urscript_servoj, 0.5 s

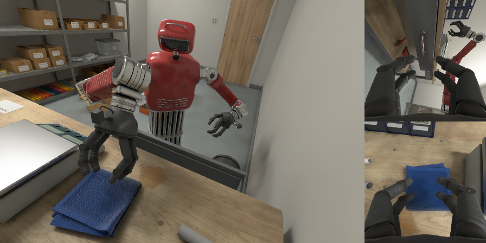R joints 109 35 -62 66 -133 99 -36, 780 -385 248, 48 -34 -81, -57 -82 0, 50, tips 18 -33 147, 18 33 147, -18 33 147, -18 -33 147. L joints 22 52 -14 132 -80 40 -41, 474 105 100, 35 -92 -17, 5 -16 99, 41, tips 18 28 146, 18 -28 147, -18 -28 147, -18 28 147. Torso joints 198. Camera 1092 -345 578, -78 35 -52, 34 93 12
servoj([1.8986, 0.6049, -1.0828, 1.1512, -2.3233, 1.7230, -0.6325]) # right
rq_move(154) # right
set_thumb([0.018, -0.033, 0.147]) # right
set_index([0.018, 0.033, 0.147]) # right
set_middle([-0.018, 0.033, 0.147]) # right
set_ring([-0.018, -0.033, 0.147]) # right
servoj([0.3865, 0.9000, -0.2452, 2.3007, -1.3930, 0.6997, -0.7234]) # left
rq_move(173) # left
set_thumb([0.018, 0.028, 0.146]) # left
set_index([0.018, -0.028, 0.147]) # left
set_middle([-0.018, -0.028, 0.147]) # left
set_ring([-0.018, 0.028, 0.147]) # left
set_torso([0.198])

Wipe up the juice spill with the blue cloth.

servoj([1.8351, 0.6124, -1.0998, 1.0984, -2.3393, 1.6143, -0.6490]) # right
set_index([0.018, 0.033, 0.146]) # right
set_middle([-0.018, 0.033, 0.146]) # right
set_ring([-0.018, -0.033, 0.146]) # right
set_index([0.018, -0.029, 0.147]) # left
set_middle([-0.018, -0.029, 0.147]) # left
